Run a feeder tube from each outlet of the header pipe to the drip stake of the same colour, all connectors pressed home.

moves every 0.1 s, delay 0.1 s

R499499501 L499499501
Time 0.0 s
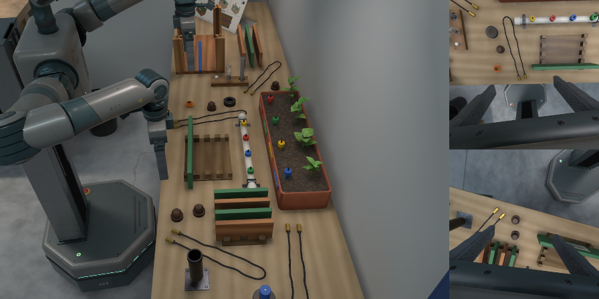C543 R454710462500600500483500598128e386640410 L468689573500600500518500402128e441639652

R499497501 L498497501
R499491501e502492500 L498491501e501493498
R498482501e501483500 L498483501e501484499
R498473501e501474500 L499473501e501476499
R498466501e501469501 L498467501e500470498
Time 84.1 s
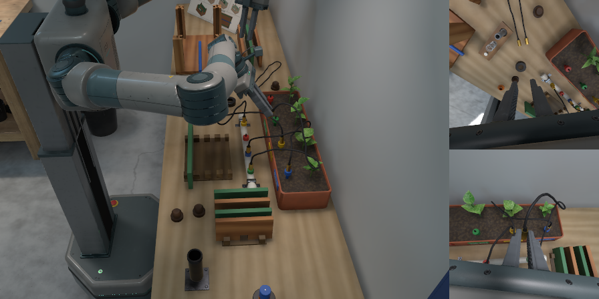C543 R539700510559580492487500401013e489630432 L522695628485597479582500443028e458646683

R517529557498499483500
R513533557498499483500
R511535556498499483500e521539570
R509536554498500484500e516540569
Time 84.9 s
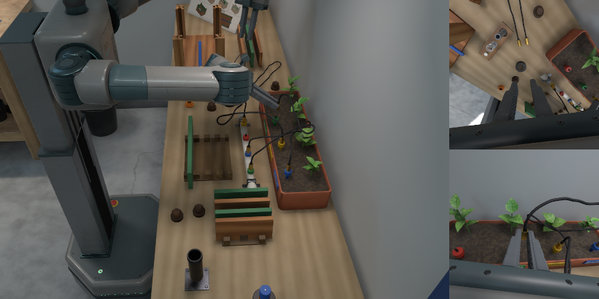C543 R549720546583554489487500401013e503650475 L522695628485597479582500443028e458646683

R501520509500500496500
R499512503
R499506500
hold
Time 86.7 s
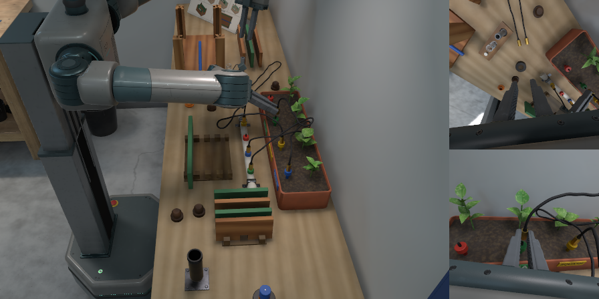C543 R550729550586549489487501401013e503658482 L522695628485597478582500443028e458645683

R497507499499500501500
R497509500
R497510499499500501500
R498510499
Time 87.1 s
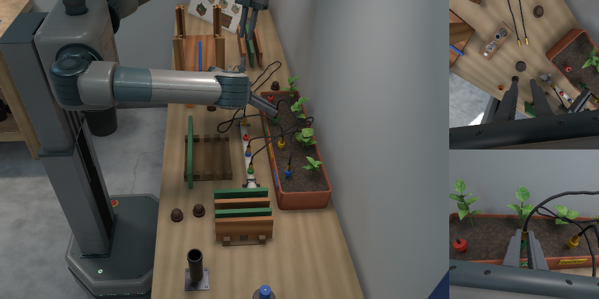C543 R550731550586550489487500401013e503659483 L522695628485597478582500443028e458645683

R498510499
R498510499
R498513499
R498514499
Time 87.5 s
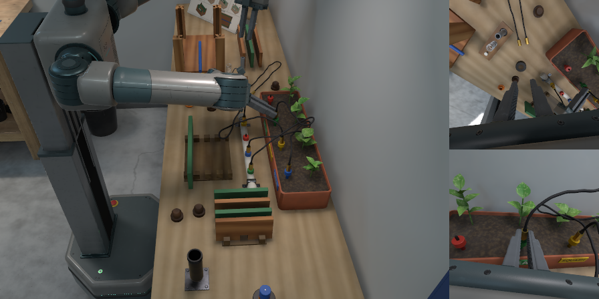C543 R549734550587548489487499401013e503662484 L521695628485597478582500443028e458645682

R498516499
R497517499
hold
hold
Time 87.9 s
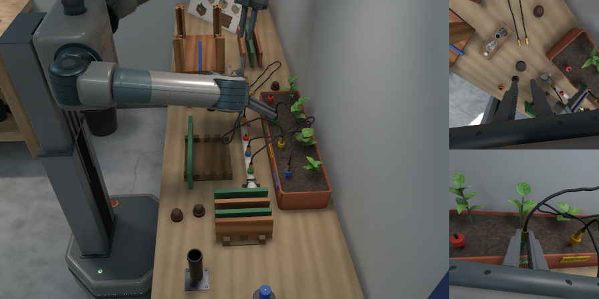C543 R549735550588547488487499401013e502664484 L521695628485597478582500443028e458645682

hold
hold
hold
hold
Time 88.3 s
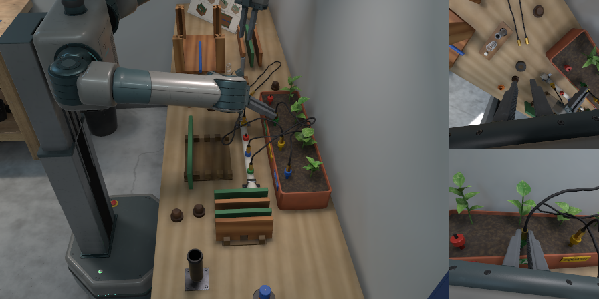C543 R549735550588547488487499401013e502664484 L521695628485597479582500443028e458645682

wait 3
R498509499
R499505499e500497500
R499501499e501493497
R500498499
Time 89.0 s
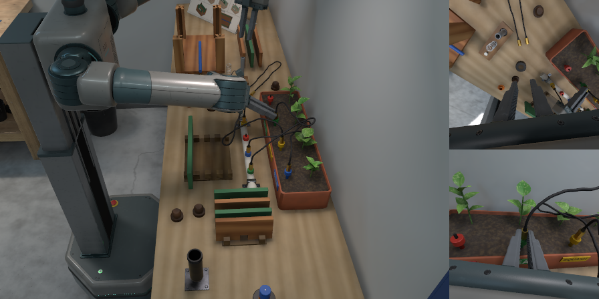C543 R549735550587548488487499401013e502663484 L521695628485597478582500443028e458645682

hold
hold
hold
hold
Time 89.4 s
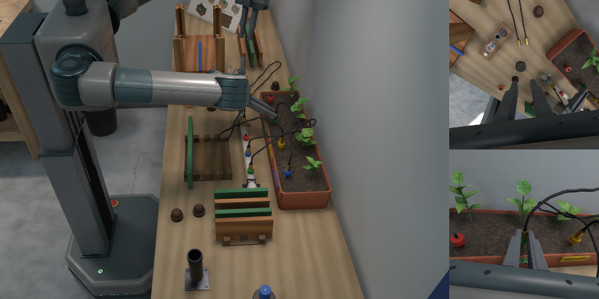C543 R549735550586550489487499401013e503662484 L522695628485597478582500443028e458645682

hold
hold
R499497499500500499515
hold
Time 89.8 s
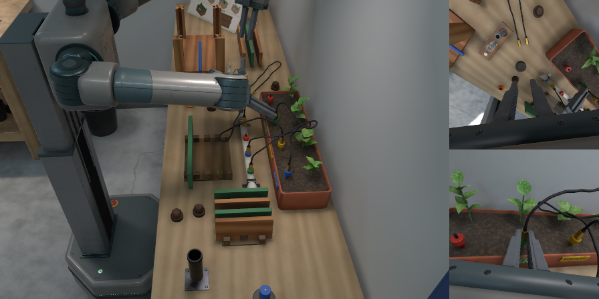C543 R549735550586550489488499401013e503662484 L522695628485597478582500443028e458645683

hold
hold
R499500499
hold
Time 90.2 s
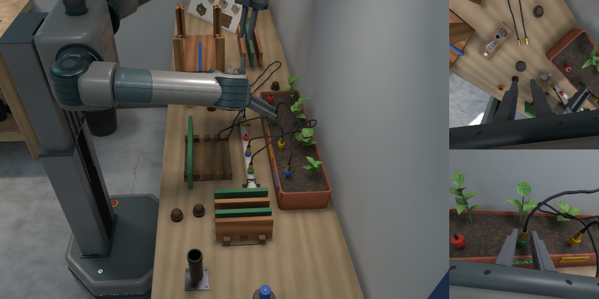C543 R549734550586550489488499401028e503661484 L522695628485597478582500443028e458645683

hold
hold
R493496500
R486491501
R477483502501500501500e501479509
